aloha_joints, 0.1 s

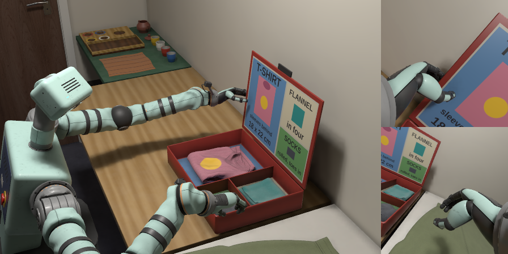R joints 10 91 25 121 87 -62 75, 543 -360 981, 35 31 -89, 93 -21 30, 26, tips 13 20 104, 18 58 106, 4 59 105. L joints 84 32 -22 40 60 -19 82, 880 186 995, 62 -78 -8, -78 -62 2, 27, tips 13 -20 104, 18 -59 106, 3 -59 105. Torso joints 124. Base. Camera 60 -1314 1882, 31 80 -51, 93 -38 -2
[1.471, 0.563, -0.392, 0.704, 1.046, -0.329, 1.430, 0.33, 0.013, -0.020, 0.104, 0.018, -0.059, 0.106, 0.003, -0.059, 0.105, 0.174, 1.585, 0.428, 2.109, 1.517, -1.083, 1.310, 0.33, 0.013, 0.020, 0.104, 0.018, 0.058, 0.106, 0.004, 0.059, 0.105, 0.124, 0.000, 0.000, 0.000]

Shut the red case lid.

[1.451, 0.604, -0.451, 0.759, 1.118, -0.282, 1.386, 0.32, 0.013, -0.020, 0.104, 0.018, -0.058, 0.105, 0.004, -0.059, 0.106, 0.173, 1.585, 0.429, 2.110, 1.517, -1.084, 1.311, 0.33, 0.013, 0.020, 0.104, 0.018, 0.058, 0.106, 0.004, 0.059, 0.105, 0.124, 0.000, 0.000, 0.000]
